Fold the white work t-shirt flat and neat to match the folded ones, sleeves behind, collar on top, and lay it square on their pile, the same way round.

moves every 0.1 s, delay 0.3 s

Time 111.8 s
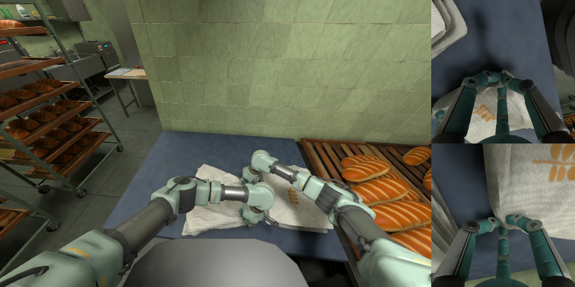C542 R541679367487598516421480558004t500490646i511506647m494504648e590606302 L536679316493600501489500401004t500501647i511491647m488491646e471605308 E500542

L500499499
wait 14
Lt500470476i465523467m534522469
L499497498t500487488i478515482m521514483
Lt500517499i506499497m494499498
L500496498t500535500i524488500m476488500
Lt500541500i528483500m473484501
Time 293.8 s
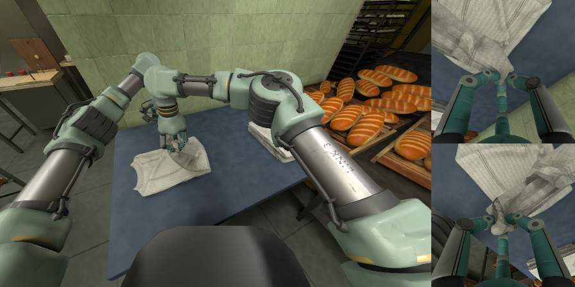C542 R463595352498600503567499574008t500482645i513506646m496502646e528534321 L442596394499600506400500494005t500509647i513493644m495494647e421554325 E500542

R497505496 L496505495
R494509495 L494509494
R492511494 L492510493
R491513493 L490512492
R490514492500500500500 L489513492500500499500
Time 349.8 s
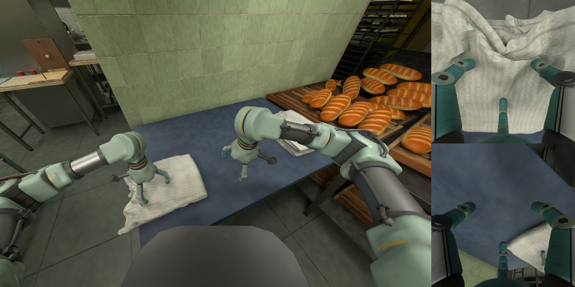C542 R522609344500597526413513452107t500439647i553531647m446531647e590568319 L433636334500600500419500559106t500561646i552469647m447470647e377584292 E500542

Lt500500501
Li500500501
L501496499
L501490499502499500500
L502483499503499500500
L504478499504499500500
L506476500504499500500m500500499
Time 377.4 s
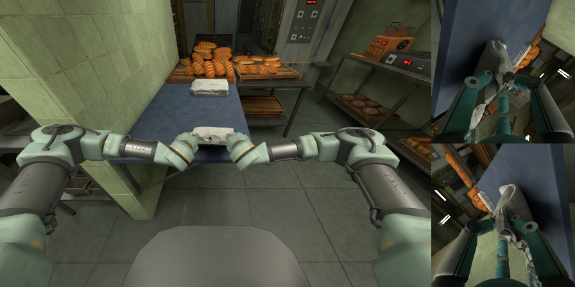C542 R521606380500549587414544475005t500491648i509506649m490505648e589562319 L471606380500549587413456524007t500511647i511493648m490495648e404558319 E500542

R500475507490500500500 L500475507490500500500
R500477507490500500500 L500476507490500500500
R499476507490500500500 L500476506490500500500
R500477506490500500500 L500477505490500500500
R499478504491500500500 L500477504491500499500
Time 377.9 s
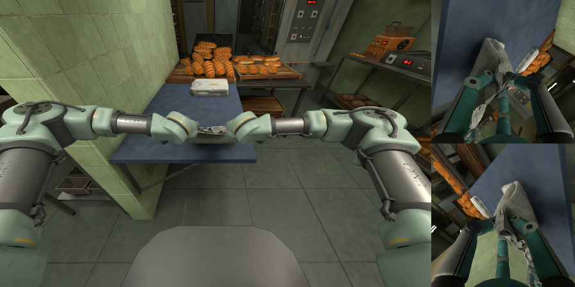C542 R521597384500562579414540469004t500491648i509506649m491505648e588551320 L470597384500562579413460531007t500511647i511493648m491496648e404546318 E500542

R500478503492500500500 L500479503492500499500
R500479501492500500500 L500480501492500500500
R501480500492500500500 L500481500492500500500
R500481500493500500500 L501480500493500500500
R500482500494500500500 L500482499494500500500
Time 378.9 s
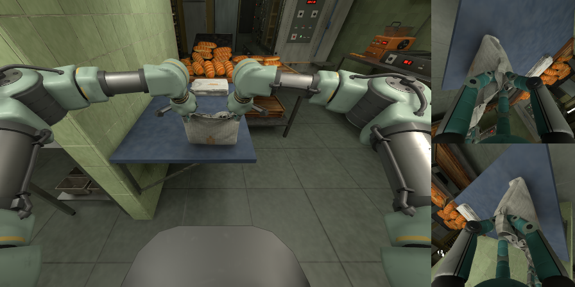C542 R521580387500580559414530459004t500491647i509506649m491505648e584535319 L471580386500580560413470540007t500511647i511493648m491496648e409531317 E500542

R500487498496500500500 L500487499496500500500
R501488499496500500500 L500488498496500500500
R500489499497500500500 L500490498497500500500
R500492499498500500500 L500492499498500500500
hold
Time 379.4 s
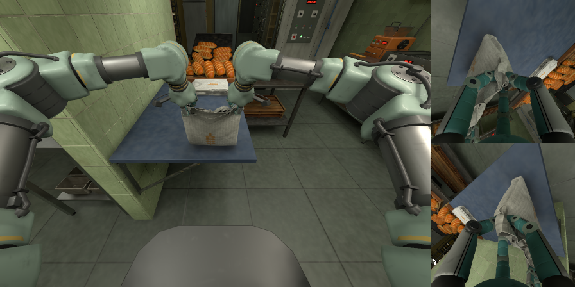C542 R521573387500585552414526457004t500491647i509506650m491505648e580530319 L471573386500585552413474542007t500511647i511493648m491496648e412526317 E500542

hold
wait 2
R500497498 L500497498
R500492498e498495501 L500492498e503494502
R500483499e498486501 L500483498e503485502
R500474499e497478501 L500474498e503477502
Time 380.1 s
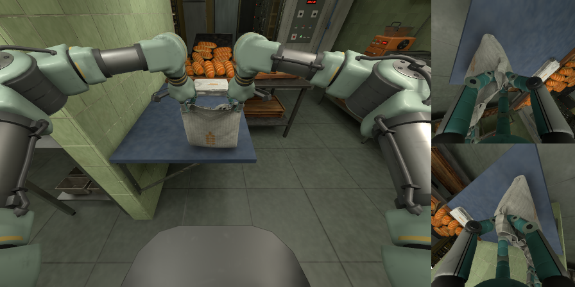C542 R521571387500587550414525456004t500491647i509506650m491505648e580528319 L471571386500587550413475543007t500511647i511493648m491496648e413525317 E500542

R501469498e497475501 L500470498e503476502
R501471498e497477501 L500471498e503477502
R500474498e498479502 L500474499e503479502
R500482499e498483503 L500482499e502483503
L500490499
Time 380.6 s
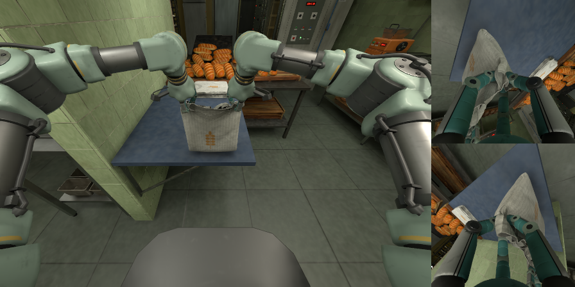C542 R521570387500587550414525456004t500491647i509506650m491505648e580526318 L471570386500587550413475543007t500511647i511493648m491496648e413523316 E500542

hold
hold
hold
hold
hold
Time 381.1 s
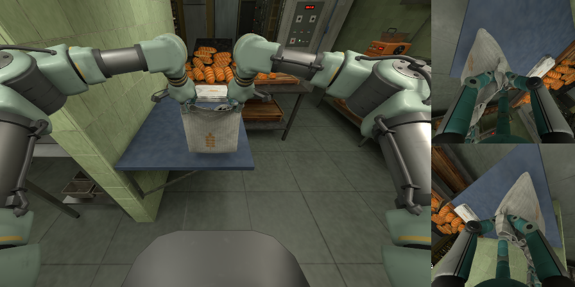C542 R521572387500587550414525456004t500491647i509506650m491505648e580529319 L471572386500587550413475543007t500511647i511493648m491496648e412525317 E500542

hold
hold
hold
hold
hold
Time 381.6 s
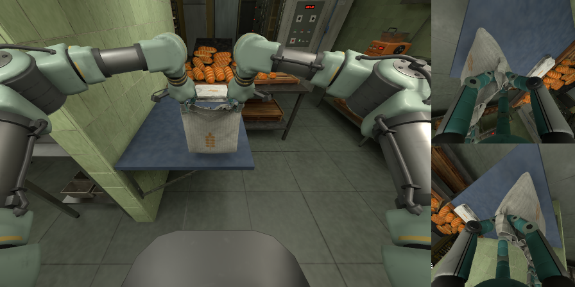C542 R521571387500587550414525456004t500491647i509506650m491505648e580528319 L471571386500587550413475543007t500511647i511493648m491496648e412525316 E500542

hold
hold
hold
hold
hold
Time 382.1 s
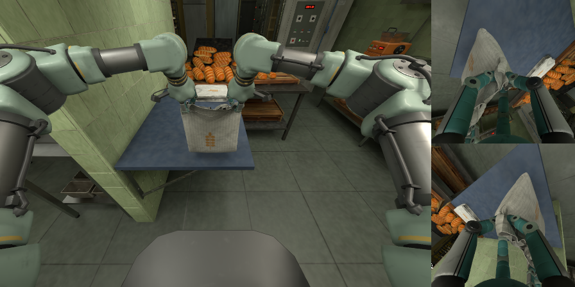C542 R521571387500587550414525456004t500491647i509506650m491505648e580528319 L471571386500587550413475543007t500511647i511493648m491496648e412525316 E500542

hold
hold
R502498493 L502499493499500500500
R504498487499500500500 L504499486499499500500
R507498482498499500500 L506498481498499500500
R508497480497499500500 L507497478498499500500
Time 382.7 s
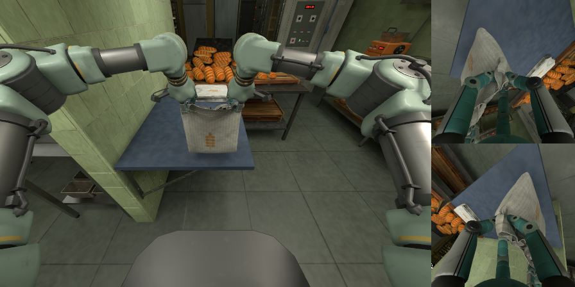C542 R521571386500587550414525456004t500491647i509506650m491505648e580528318 L471571386500587550413476543007t500511647i511493648m491496648e413524316 E500542

R508497479497499500500 L508498476497499500500
R508498477497499499500 L508498475497499500500
R508499476497499499500 L509499473496499500500
R509499474497498500500 L509498472496499500500
R510498473496498500500 L510498470496498500500
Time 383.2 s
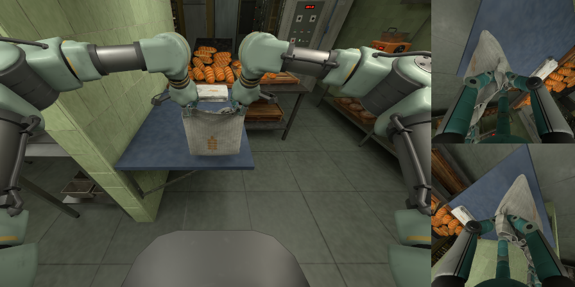C542 R524571378499588547414524454004t500491647i509506650m491505648e586526316 L474571376500588547412477542007t500511647i511493648m491496648e412521315 E500542

R510498471496499500500 L511498469496498500500
R510498470496499499500 L511498468496498500500
R511498470496498499500 L511499467496499500500
R511498469495498500500 L510498466496498500500
R511498469495498500500 L511498466496498500500
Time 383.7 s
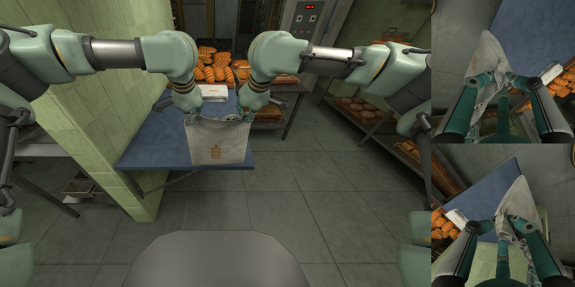C542 R528571367499591542415522451004t500491647i509506650m491505648e591524312 L478571365499591542411479541007t500511647i511493648m491495648e413516313 E500542

R511498468496499500500 L512498465496498499500
R511499468496499499500 L512499465495499499500
R511498468496498499500 L511499465495498500500
R510498468495498499500 L511498465495498500500
R511498468495498500500 L511499465496498500500
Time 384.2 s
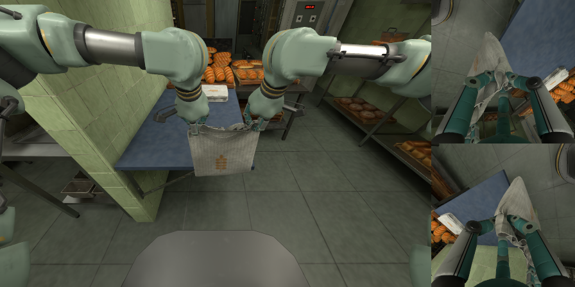C542 R533571351498593536417518447004t500491647i509506650m491505648e600520305 L484571348498593536410483540007t500511647i511493648m491495648e417508310 E500542

R511499468495499500500 L511498465496498499500
R511499469496499500500 L511499466495499499500
R510498470496498499500 L511498467495499500500
R509498470496498499500 L510499467496499500500
R509498471496498499500 L509498468496498500500
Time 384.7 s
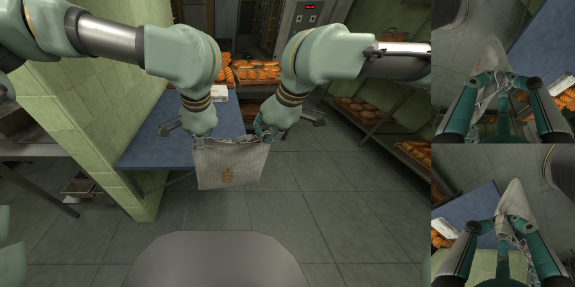C542 R539571337497596529419515444004t500491647i509506650m491505648e607518299 L489571332497596529409486539007t500511647i512493648m491495648e422502307 E500542

R509498472496499500500 L509498469496498499500
R508498473496499500500 L509499471496498499500
R508498475496499500500 L508499472497499500500
R507499476497498499500 L507499474497499500500
R507499478497499499500 L507498476497499500500
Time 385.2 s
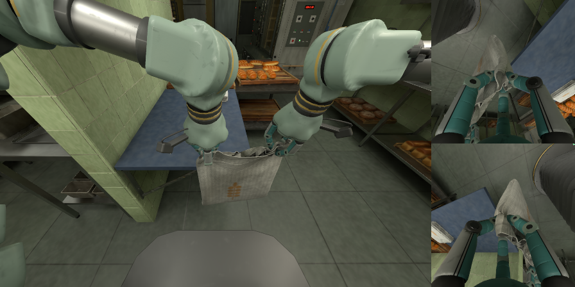C542 R543571324497597523420512441004t500491647i509506650m491505648e612516293 L494571318497597523408489537006t500511647i512494648m491495648e427496305 E500542

R506499479497499499500 L506499478497499499500
R505498482497499500500 L505499480497499499500
R504498484 L504499482497499500500
R502498490 L502498488
R501499494499500499500
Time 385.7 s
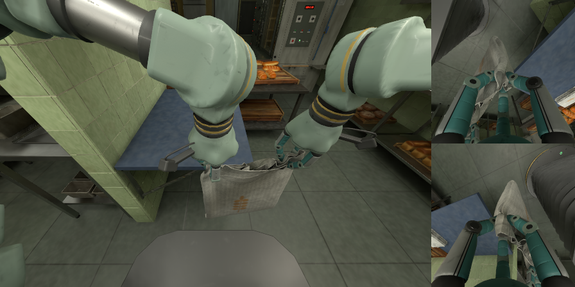C542 R547571314497598519421509439004t500491647i509506650m491505648e616516288 L497571307497598519407491536006t500511647i512494648m491495648e432493302 E500542

R499499498 L499499498
hold
R498498500500500500500
R499498499
hold
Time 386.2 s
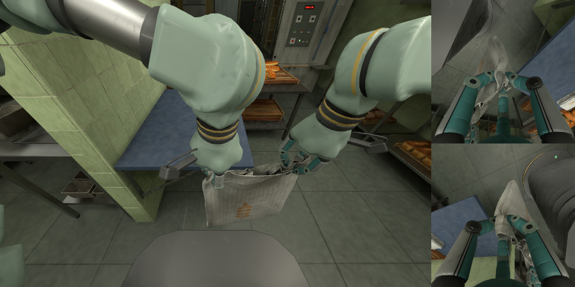C542 R547571312498598517422509438004t500491647i509506650m491505648e617515287 L498571304497598517407491535006t500511647i512494648m491495648e433492302 E500542

R499498498
hold
R498498498
hold
hold
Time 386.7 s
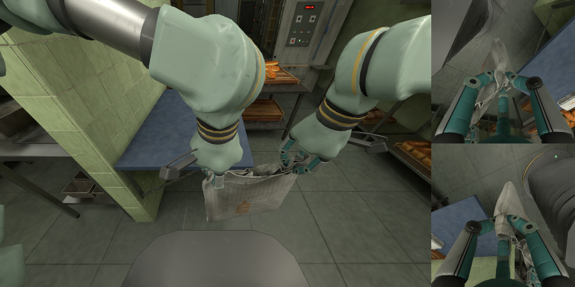C542 R547571312497598517422509438004t500491647i509506650m491505648e617515287 L498571304497598517407491535006t500511647i512494648m491495648e433492302 E500542

R499498499
hold
hold
B500498501
B500494504
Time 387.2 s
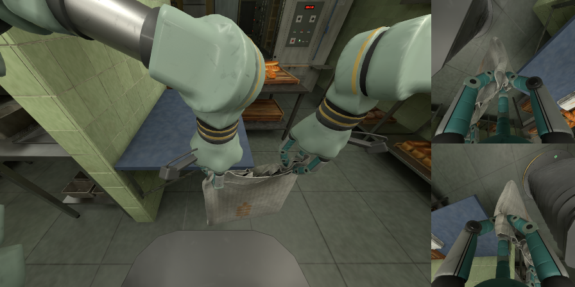C542 R547571312498598517422509438004t500491647i509506650m491505648e617515287 L498571304497598517407491535006t500511647i512494648m491495648e433492302 E500542

B501488508
B501482512
B501476516
B501471520
B502466523
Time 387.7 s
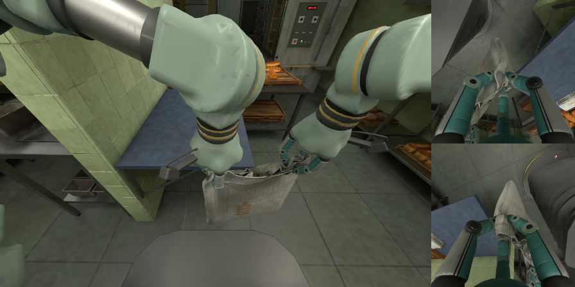C542 R548571312498598517422509439004t500491647i509506650m491505648e618515287 L498571304497598517407491536006t500511647i512494648m491495648e435492302 E500542

B502461527
B502457530
B503453533
B503448535
B503444538
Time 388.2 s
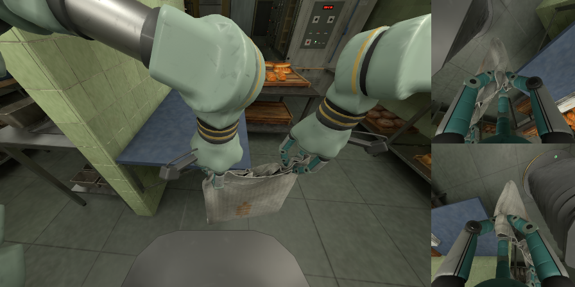C542 R547571312498598517422509439004t500491647i509506650m491505648e616515285 L498571304497598517407491535006t500510647i512494648m491495648e433492303 E500542

B504442540
B504439542
B504437543
B504435545
B505434546
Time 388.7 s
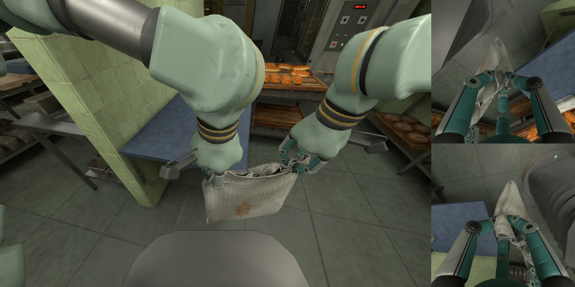C542 R547571312498598517422509439004t500491647i509507650m491505648e617515287 L498571304497598517407491535006t500510647i512494648m491495648e434492302 E500542

Ri477485484 B505432546
B505432546
B505433546
B505434546
B505435545
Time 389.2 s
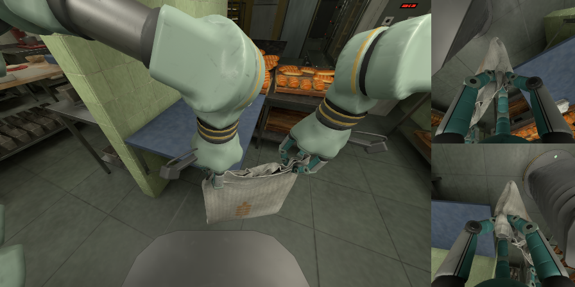C542 R547571312498598517422509439004t500491647i508507650m491504648e614515285 L498571305497598517407491536006t500510647i512494648m491495648e431492303 E500542

B504436544
B504438542
B504441540
B504444538
B503447536
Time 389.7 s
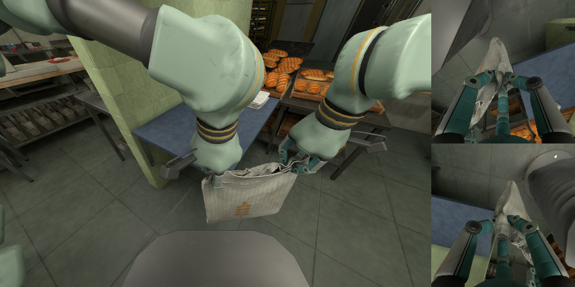C542 R547571312498598517422509439004t500491647i508507650m490504648e617515287 L498571304497598517407491535006t500510647i512495648m491495648e433492302 E500542

B503451534
B502456531
B502460528
B502465524
B502470520
